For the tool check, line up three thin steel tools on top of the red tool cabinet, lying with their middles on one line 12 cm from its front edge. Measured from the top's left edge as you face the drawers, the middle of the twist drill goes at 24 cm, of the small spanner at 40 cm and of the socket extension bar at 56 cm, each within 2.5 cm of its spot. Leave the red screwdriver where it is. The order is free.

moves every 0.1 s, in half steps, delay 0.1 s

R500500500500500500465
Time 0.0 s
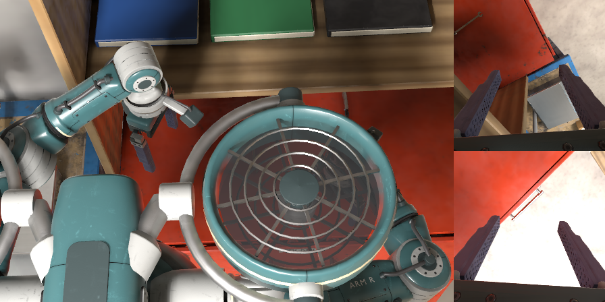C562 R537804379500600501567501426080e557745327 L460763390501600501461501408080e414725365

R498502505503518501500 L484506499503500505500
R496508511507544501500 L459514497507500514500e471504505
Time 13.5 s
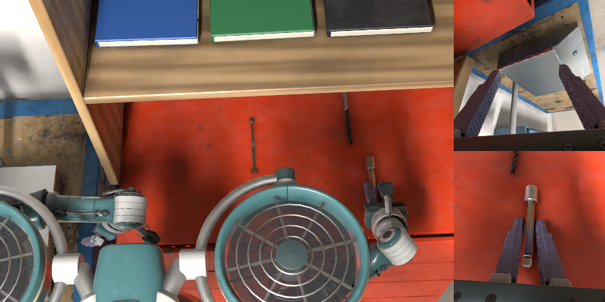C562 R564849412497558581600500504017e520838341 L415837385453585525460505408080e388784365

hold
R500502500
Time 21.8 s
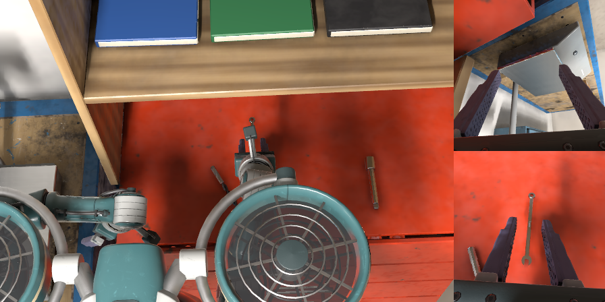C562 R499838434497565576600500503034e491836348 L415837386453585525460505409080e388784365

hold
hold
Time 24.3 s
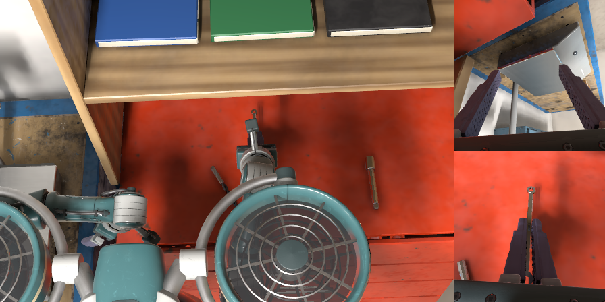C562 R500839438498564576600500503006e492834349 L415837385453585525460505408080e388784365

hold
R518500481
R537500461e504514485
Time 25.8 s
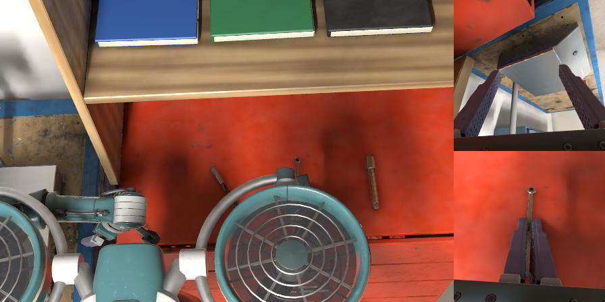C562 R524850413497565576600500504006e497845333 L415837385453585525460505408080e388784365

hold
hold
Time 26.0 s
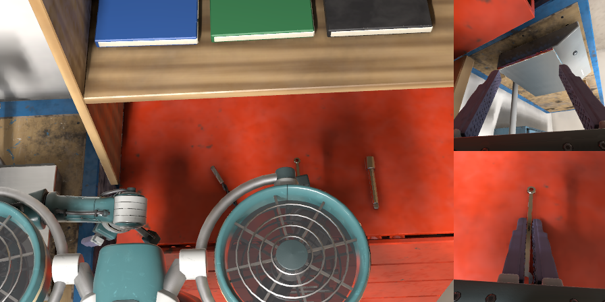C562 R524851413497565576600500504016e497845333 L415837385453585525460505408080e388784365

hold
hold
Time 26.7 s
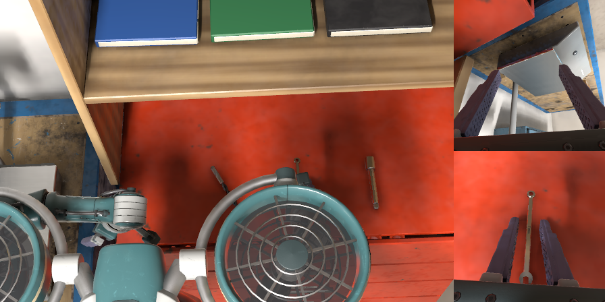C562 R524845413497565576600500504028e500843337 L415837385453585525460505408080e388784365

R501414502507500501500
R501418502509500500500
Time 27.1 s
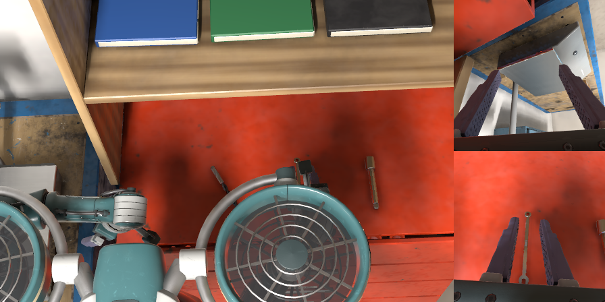C562 R524830413497561579600500504028e502839345 L415837385453585525460505408080e388784365

R498470501
R500488500
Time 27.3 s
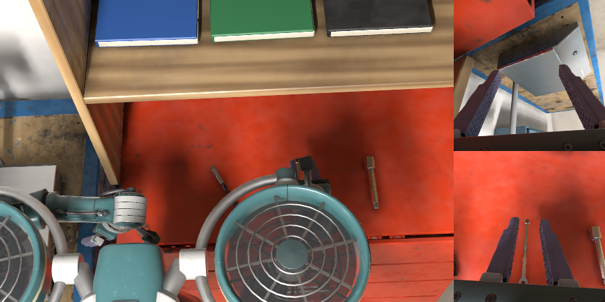C562 R524823413497559580600500504028e503836349 L415837385453585525460505408080e388784365

hold
hold
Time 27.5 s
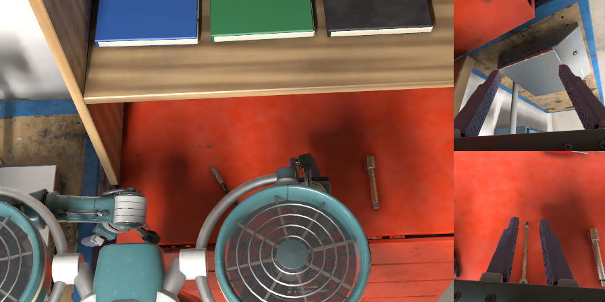C562 R524823413497560580600500504028e504835349 L415837385453585525460505408080e388784365

R500500500502500499500
hold
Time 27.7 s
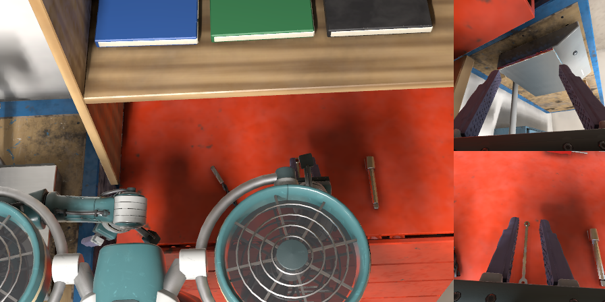C562 R524823413497559580600500504028e504835349 L415837385453585525460505408080e388784365

hold
hold
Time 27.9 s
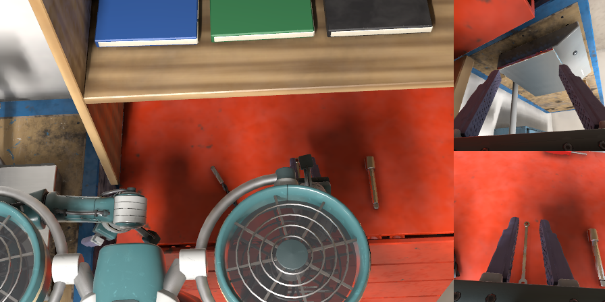C562 R524823413497559581600500504028e503836349 L415837385453585525460505408080e388784365

hold
hold
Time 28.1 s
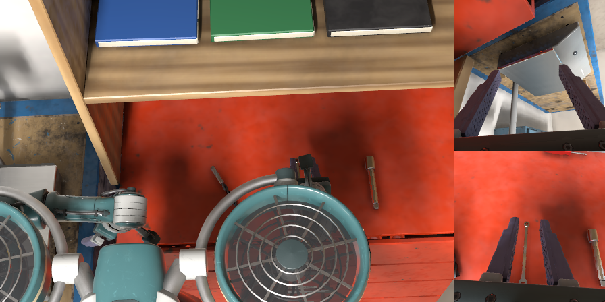C562 R524823413497559581600500504028e503836349 L415837385453585525460505408080e388784365

hold
hold
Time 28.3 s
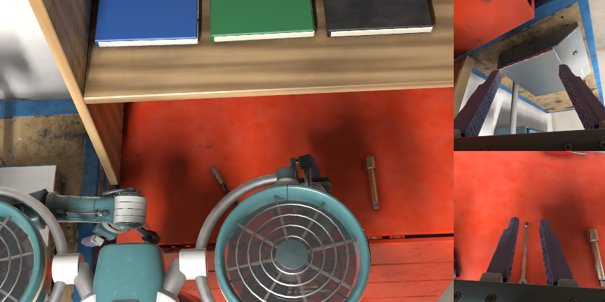C562 R524823413497559581600500504028e503836349 L415837385453585525460505408080e388784365

hold
hold
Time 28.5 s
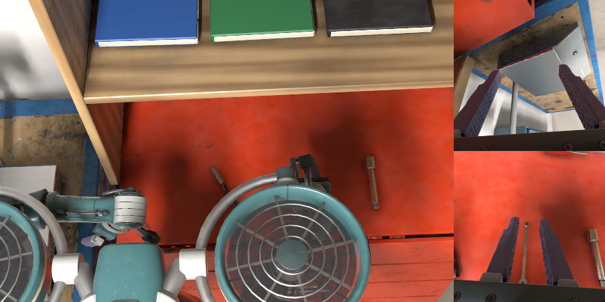C562 R524823413497559581600500504028e503836349 L415837385453585525460505408080e388784365

done
